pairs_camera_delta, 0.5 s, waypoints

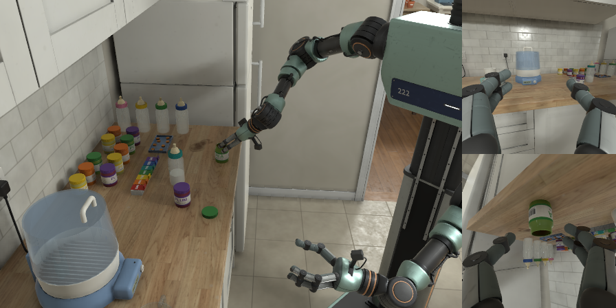R -2 -41 1546, -55 39 74, -62 40 -68, 78, tips 0 -47 145, 12 48 146, -12 47 146. L 160 247 948, -94 -31 13, 26 -45 86, 89, tips 0 54 145, 12 -52 147, -12 -52 146. Camera 1753, 0 -86 -51

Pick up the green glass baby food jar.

R: position x=-31 y=+24 z=+37 rotation rx=+0.0 ry=-0.1 rz=+0.0 grip=-12 thumb thumb_x=+0 thumb_y=+3 thumb_z=+0 index index_x=+0 index_y=-9 index_z=+0 middle middle_x=+0 middle_y=-9 middle_z=+0 | L: position x=+0 y=+0 z=+0 grip=+1 thumb thumb_x=+0 thumb_y=+1 thumb_z=+0 index index_x=+0 index_y=-1 index_z=+0 middle middle_x=+0 middle_y=+0 middle_z=+0
